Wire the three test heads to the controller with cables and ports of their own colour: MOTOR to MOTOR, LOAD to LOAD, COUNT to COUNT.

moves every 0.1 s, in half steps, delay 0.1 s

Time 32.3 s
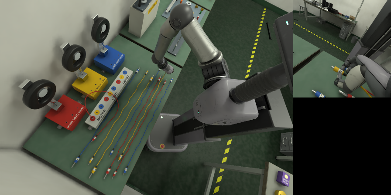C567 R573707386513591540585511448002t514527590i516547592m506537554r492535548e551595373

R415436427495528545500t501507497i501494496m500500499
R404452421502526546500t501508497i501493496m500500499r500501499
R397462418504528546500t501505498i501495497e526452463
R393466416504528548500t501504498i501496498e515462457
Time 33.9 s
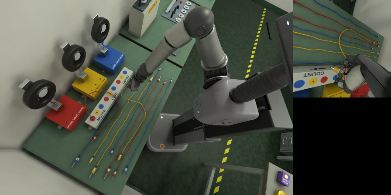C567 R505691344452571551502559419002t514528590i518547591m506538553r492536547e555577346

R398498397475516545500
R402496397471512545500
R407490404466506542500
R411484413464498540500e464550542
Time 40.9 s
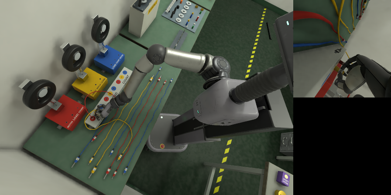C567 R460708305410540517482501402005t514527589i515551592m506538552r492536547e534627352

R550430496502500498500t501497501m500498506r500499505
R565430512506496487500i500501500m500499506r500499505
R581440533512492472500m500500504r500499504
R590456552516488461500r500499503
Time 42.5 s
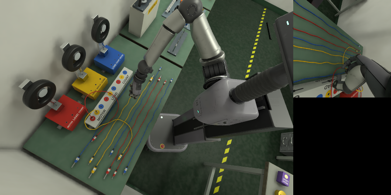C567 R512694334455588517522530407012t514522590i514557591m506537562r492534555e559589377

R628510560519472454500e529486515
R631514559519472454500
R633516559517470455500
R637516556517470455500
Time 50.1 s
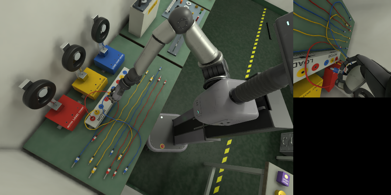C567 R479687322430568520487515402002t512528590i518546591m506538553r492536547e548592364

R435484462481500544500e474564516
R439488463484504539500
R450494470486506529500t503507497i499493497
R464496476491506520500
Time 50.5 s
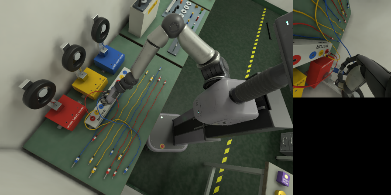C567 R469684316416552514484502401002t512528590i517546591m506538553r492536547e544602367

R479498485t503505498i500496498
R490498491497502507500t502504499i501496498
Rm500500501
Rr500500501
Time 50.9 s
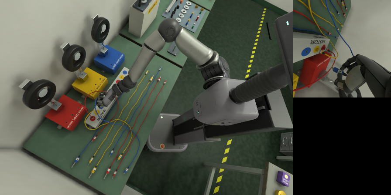C567 R465684314413547515482498402002t514527590i516547592m506538553r492536547e542605365

hold
hold
hold
hold
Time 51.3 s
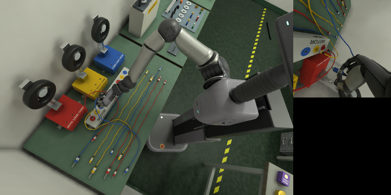C567 R465684314413547514482498402003t514527591i516547592m506538554r492536548e542606365

R502516498498500500500
R502534498498502498500
R504554499495502497500
R504564499493500497500
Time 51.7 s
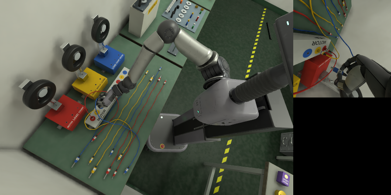C567 R465687314413547514482497402003t514527591i516547592m506538554r492536548e541608365

R504568499493500497500
R502566500493500497500
R502558498e490556500
R504550497
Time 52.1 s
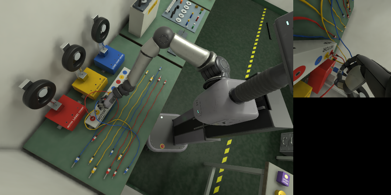C567 R465697314414549513482494402003t514527591i516547592m506538554r492536548e539616365

R504540497
R502532500
R502520498
hold
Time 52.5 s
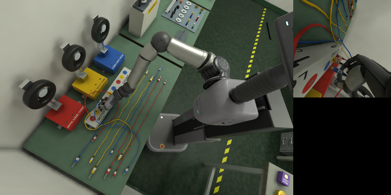C567 R465704314414550513482493402003t514527591i516547592m506538554r492536548e538622365

hold
hold
hold
R502502498502500502500
R502506498503500504500
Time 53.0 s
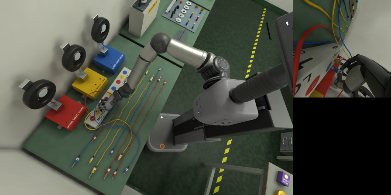C567 R465705314414550513482493402003t514527591i516547592m506538554r492536548e537623364

R502510500
R502512500
R502514500
R502514500
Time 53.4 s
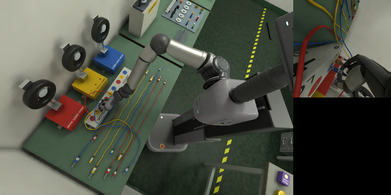C567 R465706314413548513482494402003t514527591i516547592m506538554r492536548e537624364

hold
Rt501506497
Rt502507497i501494498r500500499
Rt502508497i501493497m500500499
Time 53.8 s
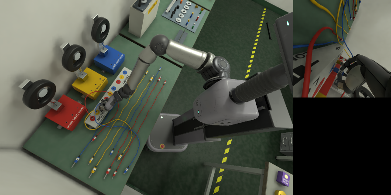C567 R465707314413548513482494402002t514527590i516547592m506538554r492536548e537626363

R502504500t502508496i501492496
Rt502509496i501491495
Rt502512494i502489493
R502510500t504519489i504483488m500500501r500500501
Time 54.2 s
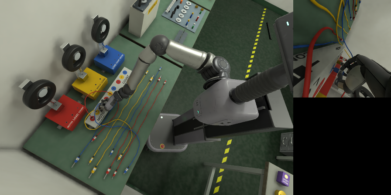C567 R465707314413548513482494402002t514528590i515547592m506538553r492536547e537626363

R500516502t504523485i505479483
R501520504t505523484i505478482r499500500
R503524506t505523484m500500499
R503526506
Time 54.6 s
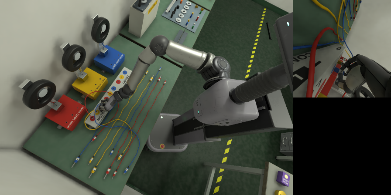C567 R465708315413548513482494402001t513529590i515547592m506538554r492536548e537627363

R503526508
R503526508
R503524506
R502514502
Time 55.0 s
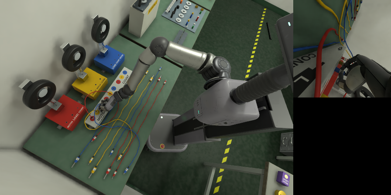C567 R465709315413547513482493402000t512530589i515548592m506538553r491536547e537628363

R502502498
R502500498
hold
hold
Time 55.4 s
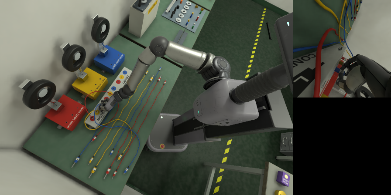C567 R465709315413548513482493402000t512530589i515548592m506538553r491536547e537627363

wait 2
R502500500t503512493i503487492
R502498500t499500500i500499500
R502496500502500500500t500498500i500501500
R504492499t500498500i500503500
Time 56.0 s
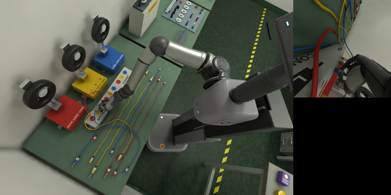C567 R465709315413548513482494402002t512528590i515548593m506538553r491536547e537627363

R514480498t501497499i500503499
R525464494t500493500i499508499m500499502r500499502
R537444492t501494501i499508500m500499506r500499504e514448524
R545430492502498498500i499505500m500498506r501498505e518432523
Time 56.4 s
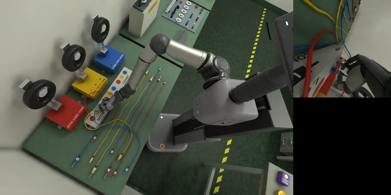C567 R467706314413548513482494402010t512523590i515555592m506537554r491535549e537624363

R552428508512498488500m499500505r501499505e526408522
R555434523523496478500t501499500m499500504
R555452538531494468500t501500500r500500503
R554466546535494464500
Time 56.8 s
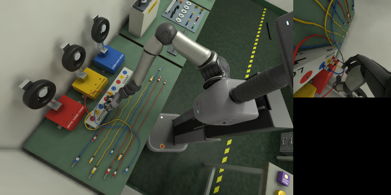C567 R475696316416553515483502401013t514521590i514558592m505536561r492534554e540612366

R555478550534492460500m500501501
R559484551534492458500
R567488552531490454500
R575490550527488453500
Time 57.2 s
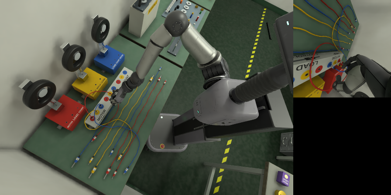C567 R484693324428566522490523403014t514521590i514558592m505537562r492534556e546597364

R581490551524486451500
R588492552520484452500
R590494554520482452500
R590496556518480452500
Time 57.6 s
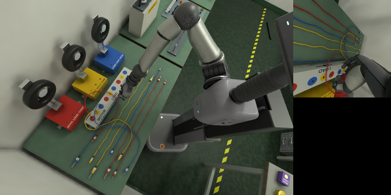C567 R497692332444579527505535407014t514521590i514558592m505537562r492534556e552588365

R589496558518478452500
R589498560518478452500
R589498560519476454500
R589500562519474454500e518490509
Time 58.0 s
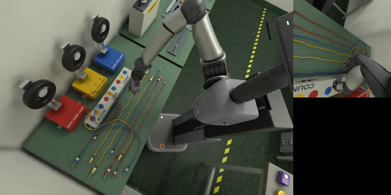C567 R511692341462588529525540412014t514521590i514558592m505537562r492534556e557585370

R589504560517474455500e512494508
R591508558515472455500
R594514555511472454500
R596518551507472454500
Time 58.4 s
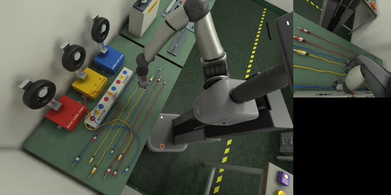C567 R525693351479592533547539421014t514521590i514558592m505537562r492534556e560583372

R599526548504472453500
R599530544502470453500
R596536541500470453500
R591542538500470453500
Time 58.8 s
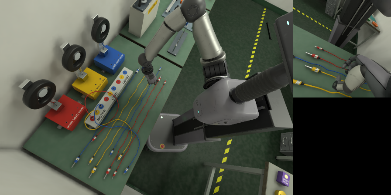C567 R541697359497594533567527431014t514521590i514558592m505537562r492534556e559586374

R581554535505472455500
R566568530507472454500
R544578523512474460500
R527580514512478464500
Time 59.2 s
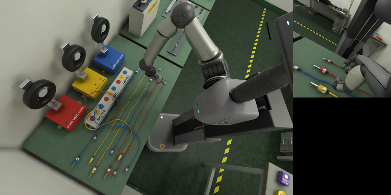C567 R553706365515592536581510442014t514521590i514558592m505537562r492534556e552595374

R513568508512482474500
R507550503507488483500
R504528501505492491500
hold
